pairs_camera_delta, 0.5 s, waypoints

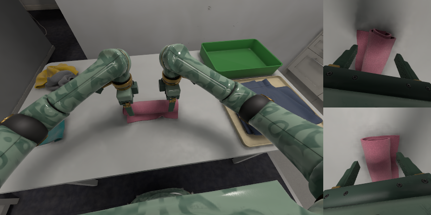R 32 -33 558, -3 56 83, 14 82 -56, 87. L -131 -16 546, 3 55 83, -14 -82 55, 88. Base. Head -8 56. Camera 505, 0 -56 -83

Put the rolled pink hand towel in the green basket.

R: position x=-3 y=+20 z=+33 rotation rx=-3.3 ry=+0.3 rz=-0.2 | L: position x=+3 y=+21 z=+33 rotation rx=-3.1 ry=+0.4 rz=-0.2 | base forward=+0 left=+0 turn_left=+0.0
